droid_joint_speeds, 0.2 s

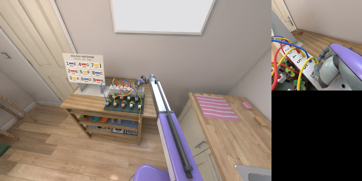R joints -21 89 283 48 -68 -5, 748 455 1040, -50 54 -68, 81 57 -15, 0, tips 17 37 103, 19 59 104, 7 32 70, -8 28 63, -17 31 56. Torso joints 700. Base. Head 18 43. Camera 35 198 1686, 70 23 -68, 31 -95 0

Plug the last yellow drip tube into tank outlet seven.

[0.00, -0.01, 0.002, 0.00, 0.01, -0.01, 1.00, 0.000, 0.000, 0.000, 0.000, 0.000, 0.000, 0.000, 0.000, 0.000, 0.000, 0.000, 0.000, 0.000, 0.000, 0.000, 0.000, 0.000, 0.000, 0.00, 0.00, 0.00]
